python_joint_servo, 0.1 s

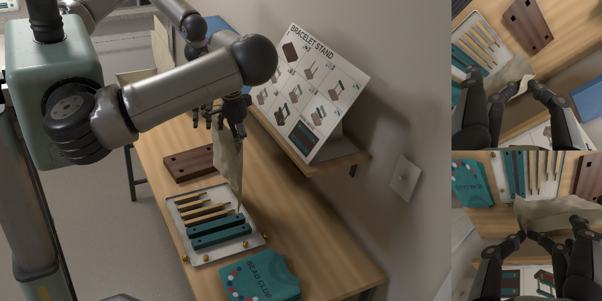R joints 110 11 -110 103 -70 5 90, 516 -7 366, 17 0 -99, -3 100 -1, 0, tips 0 -10 144, 23 77 145, 0 8 146, -23 77 145. L joints 110 39 -116 119 -74 -7 40, 507 210 342, 22 10 -97, 60 77 21, 0, tips 0 10 146, 23 -84 143, 0 -7 148, -23 -84 143. Torso joints 937. Base. Camera 58 -930 1113, 33 72 -61, 92 -39 3
right.servo_j([1.914, 0.189, -1.925, 1.795, -1.221, 0.092, 1.566])
right.gripper.move(0.000)
right.move_thumb(0.000, -0.010, 0.144)
right.move_index(0.023, 0.077, 0.145)
right.move_middle(0.000, 0.008, 0.146)
right.move_ring(-0.023, 0.077, 0.145)
left.servo_j([1.917, 0.672, -2.033, 2.079, -1.284, -0.118, 0.697])
left.gripper.move(0.000)
left.move_thumb(0.000, 0.010, 0.146)
left.move_index(0.023, -0.084, 0.143)
left.move_middle(0.000, -0.007, 0.148)
left.move_ring(-0.023, -0.084, 0.143)
torso.move(0.937)
base.move(0.000, 0.000, 0.000)

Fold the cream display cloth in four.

right.servo_j([1.945, 0.205, -1.946, 1.854, -1.209, 0.118, 1.610])
right.move_thumb(0.000, -0.004, 0.142)
right.move_index(0.023, 0.078, 0.145)
right.move_middle(0.000, -0.001, 0.142)
right.move_ring(-0.023, 0.078, 0.145)
left.servo_j([1.991, 0.625, -2.078, 2.095, -1.264, -0.027, 0.710])
left.move_thumb(0.000, -0.010, 0.136)
left.move_index(0.023, -0.089, 0.140)
left.move_middle(0.000, 0.020, 0.132)
left.move_ring(-0.023, -0.089, 0.140)
